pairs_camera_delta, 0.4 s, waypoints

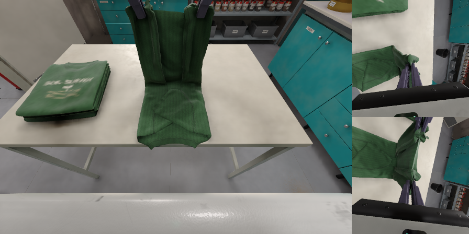R 74 -312 370, -14 12 98, -3 -99 12, 8. L -104 -311 371, 14 13 98, -2 -99 14, 7. Base. Head 0 55. Camera 1224, 0 -58 -82

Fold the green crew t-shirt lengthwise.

R: position x=-1 y=-29 z=+22 rotation rx=+7.7 ry=+0.0 rz=+0.0 grip=-1 | L: position x=-1 y=-29 z=+22 rotation rx=+7.9 ry=-0.2 rz=-0.1 grip=-1 | base forward=+0 left=+0 turn_left=+0.0
